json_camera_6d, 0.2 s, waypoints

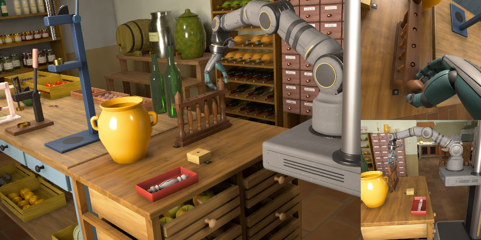R 151 -138 1513, 48 83 28, -88 47 9, 33, tips 13 16 105, 18 62 105, 4 62 105. Base. Camera 506, -10 -95 -30
{"arm": {"position": [0.151, -0.138, 1.513], "rotation": [0.059, 0.289, -0.956, -0.876, 0.474, 0.090], "gripper": 0.033, "thumb": [0.013, 0.016, 0.105], "index": [0.018, 0.062, 0.105], "middle": [0.004, 0.062, 0.105]}, "base": [0.000, 0.000, 0.000]}

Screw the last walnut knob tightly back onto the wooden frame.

{"arm": {"position": [0.152, -0.136, 1.513], "rotation": [0.583, 0.185, -0.791, -0.703, 0.602, -0.378], "gripper": 0.033, "thumb": [0.012, 0.017, 0.105], "index": [0.018, 0.063, 0.105], "middle": [0.003, 0.061, 0.105]}, "base": [0.000, 0.000, 0.000]}
